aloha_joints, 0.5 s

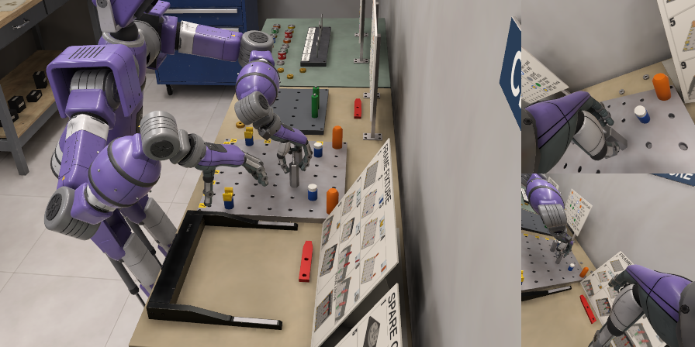R joints 20 59 36 114 90 -91 -20, 388 -383 244, 14 10 -99, 81 56 17, 96, tips 15 -12 123, 21 106 124, 4 106 125, -13 107 122. L joints 95 12 -96 100 43 -100 117, 474 -19 64, 0 -1 -100, -88 -48 0, 30, tips 15 -24 124, 24 -70 125, 6 -70 125, -10 -40 66. Torso joints 495. Base. Camera 626 -1335 924, -15 82 -55, 99 15 -6
[1.652, 0.218, -1.679, 1.747, 0.758, -1.749, 2.039, 0.32, 0.015, -0.024, 0.124, 0.024, -0.070, 0.125, 0.006, -0.070, 0.125, -0.010, -0.040, 0.066, 0.344, 1.032, 0.620, 1.991, 1.570, -1.587, -0.351, 1.00, 0.015, -0.012, 0.123, 0.021, 0.106, 0.124, 0.004, 0.106, 0.125, -0.013, 0.107, 0.122, 0.495, 0.000, 0.000, 0.000]

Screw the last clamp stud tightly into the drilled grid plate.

[1.752, -0.018, -1.782, 1.359, 1.181, -1.911, 2.621, 0.32, 0.015, -0.023, 0.124, 0.023, -0.070, 0.126, 0.006, -0.070, 0.125, -0.010, -0.041, 0.066, 0.344, 1.031, 0.621, 1.993, 1.570, -1.587, -0.349, 1.00, 0.015, -0.012, 0.123, 0.021, 0.106, 0.124, 0.004, 0.106, 0.125, -0.013, 0.107, 0.122, 0.495, 0.000, 0.000, 0.000]
